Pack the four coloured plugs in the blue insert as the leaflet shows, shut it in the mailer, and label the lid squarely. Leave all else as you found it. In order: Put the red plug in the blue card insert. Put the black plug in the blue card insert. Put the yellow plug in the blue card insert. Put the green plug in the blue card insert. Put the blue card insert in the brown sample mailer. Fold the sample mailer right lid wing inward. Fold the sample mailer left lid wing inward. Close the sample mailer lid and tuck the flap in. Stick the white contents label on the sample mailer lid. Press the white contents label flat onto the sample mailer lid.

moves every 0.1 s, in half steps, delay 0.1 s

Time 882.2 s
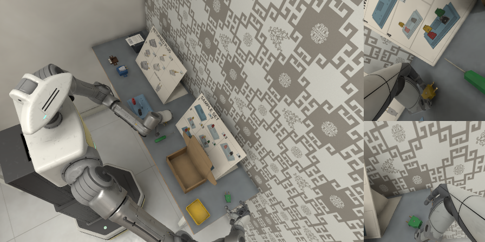C561 R602832305475565572596508526046t512508634i517593635m506547580r489543571e521748253 L507843437482591536410500456013t515471634i517431636m507452568r489454560e414792448

Lt500491498i501509498
L498500500502500500500t500499500i500501500
L498498500500500500500t500501500i500499500
L498498502498500500500
L498498504490500495500t500501500i500500499
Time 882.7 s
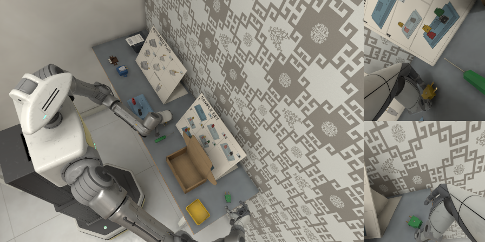C561 R602832305475565572596508526046t512508634i517593635m506547580r489543571e521748253 L507843437482591537410500456015t515472634i517430636m507452568r489454560e414792448

L496496506482500493500i500499500
L493496508471498488500t499505500i500495500m500500501r500500501e470496522
L493496508461498483500t499508500i500490500m500501506r500502505e458496527
L493496510455498481500t499508500i500490500m500502508r500503507e446496528
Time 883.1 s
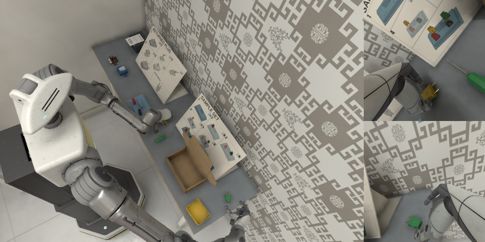C561 R602832305475565572596508526046t512508634i517593635m506547580r489543571e521748253 L507843437486596525410499456018t514474634i517428636m507452568r489454560e410792450

L493496512449498478500t499504500m500502508r500503507e442496526
L493498512447498478500t500501500m500500506r500501506e440494526
L493500512447498478500t500499500m500499504r500500504e442492522
L493500512448498476500i499500500e446490520
